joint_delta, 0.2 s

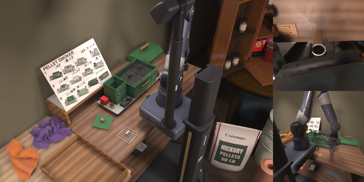R joints 67 31 122 0 26 -89, 173 -264 124, 0 0 -100, 38 -93 0, 39. Torso joints 580. Base. Camera -630 959 1278, 53 -52 -66, -71 -70 -1

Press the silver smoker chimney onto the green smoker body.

R500501499500500499490 B500500500
